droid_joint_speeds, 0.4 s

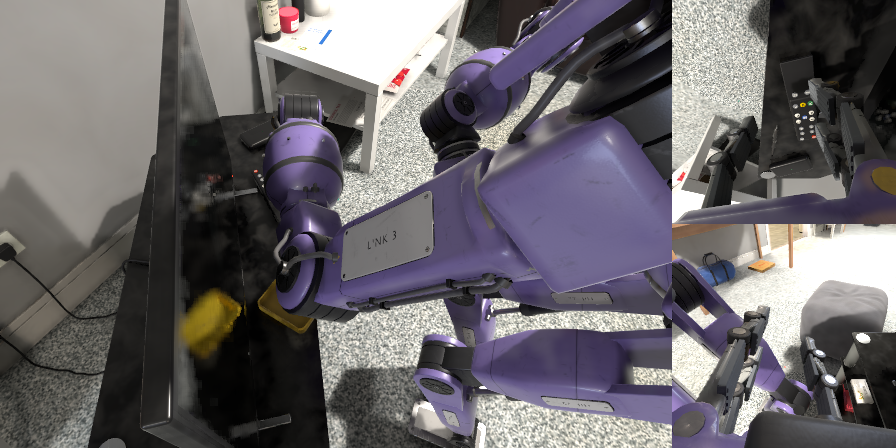R joints 31 49 -50 135 88 -58 -55, 127 68 313, -54 77 -35, 84 48 -25, 46. L joints 65 17 -49 81 26 -74 24, 562 -119 122, 25 -19 -95, 61 79 0, 68. Torso joints 354. Camera 213 422 801, 24 -55 -80, -91 -41 1

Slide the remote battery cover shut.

[0.00, 0.00, 0.00, 0.00, 0.00, 0.00, 0.00, 0.64, -0.06, 0.03, -0.01, 0.26, -0.08, -0.11, 0.11, 0.47, 0.000]
